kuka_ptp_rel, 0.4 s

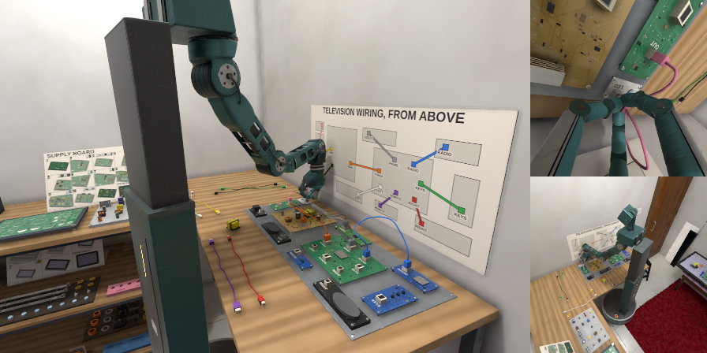R joints -6 31 70 -8 -104 -68, 587 110 844, 14 50 -86, 25 82 52, 2, tips 0 -2 148, 10 6 151, -12 7 151. Torso joints 709. Base. Camera -285 -708 1294, 59 76 -28, 78 -62 -5

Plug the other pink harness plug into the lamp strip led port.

PTP_REL {A1 -0.59, A2 0.57, A3 -1.72, A4 -0.43, A5 0.99, A6 0.71}
GRIP(19.3)
